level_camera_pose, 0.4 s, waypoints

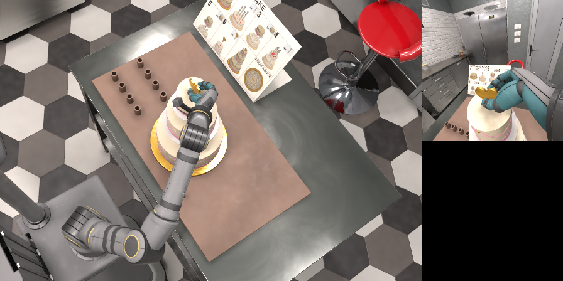R 54 1158 634, -41 59 69, 84 -4 54, 21, tips 13 23 104, 18 56 105, 3 56 105. Base. Camera 1570, 8 92 38, 100 -8 0
R513790409459559569584496554021t500500500i500500500m500500500 B500500500

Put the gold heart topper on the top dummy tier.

R519781398459559569584496554021m500501500
